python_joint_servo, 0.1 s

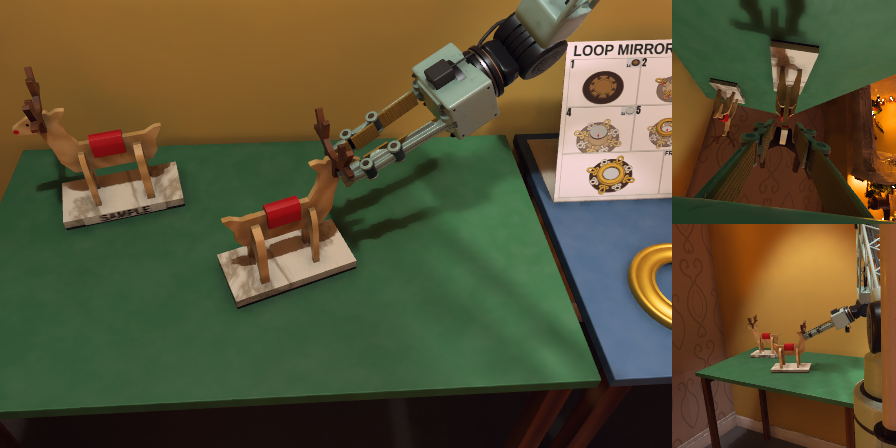R joints 65 52 107 -94 -65 -157, 639 -575 206, 86 30 -42, -34 94 0, 41. Torso joints 153. Camera 713 159 856, -5 -68 -73, -100 7 1
arm.servo_j([1.130, 0.899, 1.869, -1.648, -1.134, -2.734])
arm.gripper.move(0.041)
torso.move(0.153)

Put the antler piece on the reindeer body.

arm.gripper.move(0.051)
